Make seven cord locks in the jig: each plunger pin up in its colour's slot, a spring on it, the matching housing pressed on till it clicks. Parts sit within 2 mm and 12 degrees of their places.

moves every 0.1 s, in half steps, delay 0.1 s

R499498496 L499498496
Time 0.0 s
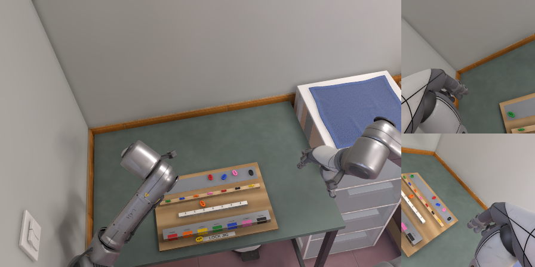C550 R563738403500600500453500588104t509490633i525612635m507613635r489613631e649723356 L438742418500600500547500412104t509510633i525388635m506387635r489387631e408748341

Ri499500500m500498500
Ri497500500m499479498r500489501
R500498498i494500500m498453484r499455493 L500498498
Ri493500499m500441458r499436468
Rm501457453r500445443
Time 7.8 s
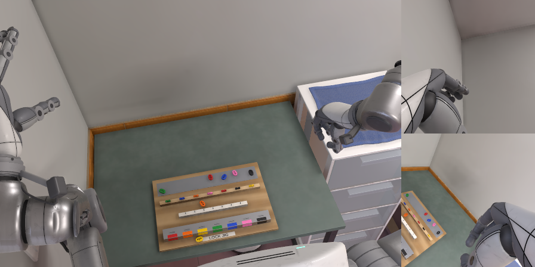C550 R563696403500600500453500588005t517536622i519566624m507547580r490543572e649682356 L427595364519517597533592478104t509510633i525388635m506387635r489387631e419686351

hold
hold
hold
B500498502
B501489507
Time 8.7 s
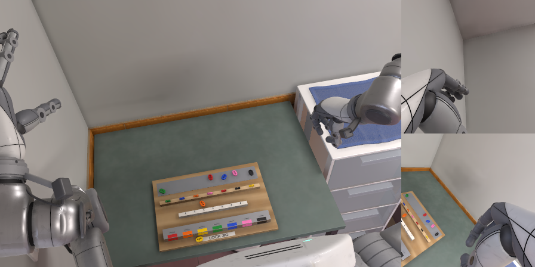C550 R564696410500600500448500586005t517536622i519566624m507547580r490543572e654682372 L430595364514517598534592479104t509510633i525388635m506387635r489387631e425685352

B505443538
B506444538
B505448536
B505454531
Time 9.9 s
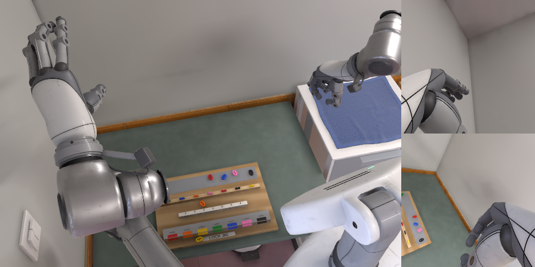C550 R568696439500600500434500575005t517536622i519566624m507547580r490543572e664682414 L445595369496517599538592486104t509510633i525388635m506387635r489387631e441685356

hold
hold
hold
hold
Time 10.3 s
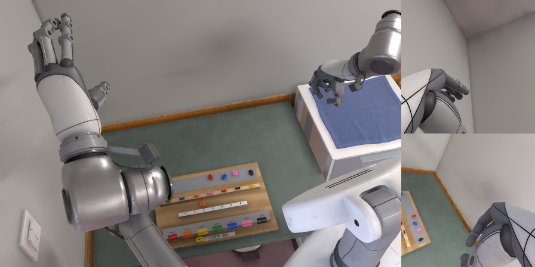C550 R569696440500600500434500575005t517536622i519566624m507547580r490543572e664682414 L446595371496517598537592486104t509510633i525388635m506387635r489387631e441685356

hold
hold
R499500497498502504500
R492502494494504508500
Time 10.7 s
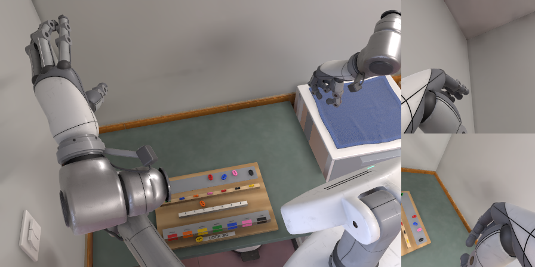C550 R569696440499600499434500575005t517536622i519566624m507547580r490543572e664682414 L446595371496517598537592486104t509510633i525388635m506387635r489387631e441685356

R481506492488506514500
R471508491480510522500
R463512489475514531500
R458512487468518537500
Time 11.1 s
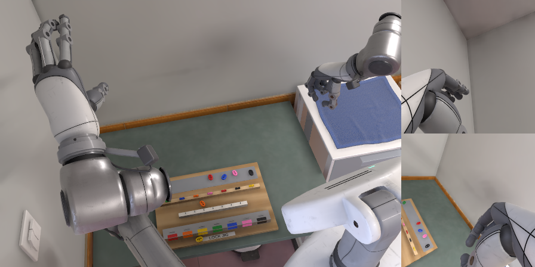C550 R564698438487599489439501579005t517536622i519566624m507547580r490543572e664686414 L446595370496517598537592486104t509510633i525388635m506387635r489387631e441685356

R449510488458522544500
R441506487448526548500
R435502489439528553500
R431496494429532557500e488570497
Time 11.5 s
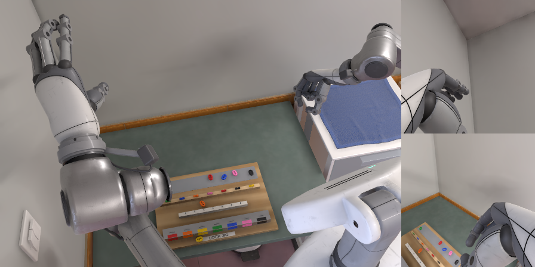C550 R549699435449577461453513587005t517536622i519566624m507547580r490543572e662697414 L446595371496517598537592486104t509510633i525388635m506387635r489387631e441685356

R429490499419536560500e484574496
R429486505409538560500e477582497
R429484514397538562500e468588498
R432486528386536562500e462590497
